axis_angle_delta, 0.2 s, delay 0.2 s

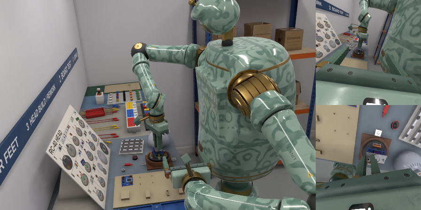R 300 -147 97, 2 0 -100, 44 -90 1, 14. L 243 144 208, 2 -100 -1, -100 -2 0, 110. Base. Camera 380 923 718, -8 -92 -37, -99 11 -7

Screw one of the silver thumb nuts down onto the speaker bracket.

right position: 0.0 0.0 -0.4; rotation: -0.02 0.03 -1.00 1.0; gripper: 1.0
left rotation: -0.17 -0.94 0.30 0.1
base: 0.0 0.0 0.0
